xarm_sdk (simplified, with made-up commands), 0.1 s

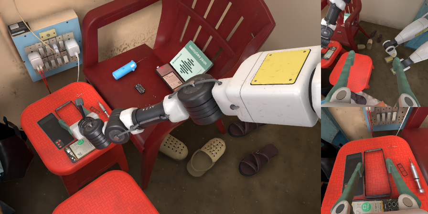R 830 -378 471, 64 -43 -64, -56 -83 0, 75. L 394 79 774, -29 -73 -62, -87 48 -15, 124. Camera 440 98 1497, 7 -51 -85, -96 -25 7
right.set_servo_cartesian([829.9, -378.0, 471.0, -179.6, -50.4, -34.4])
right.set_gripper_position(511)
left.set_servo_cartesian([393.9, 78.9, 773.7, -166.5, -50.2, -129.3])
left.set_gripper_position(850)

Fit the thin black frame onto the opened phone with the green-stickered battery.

right.set_servo_cartesian([828.8, -377.9, 492.0, -179.6, -50.4, -33.4])
right.set_gripper_position(501)
left.set_servo_cartesian([394.0, 78.7, 773.5, -166.5, -50.2, -129.3])
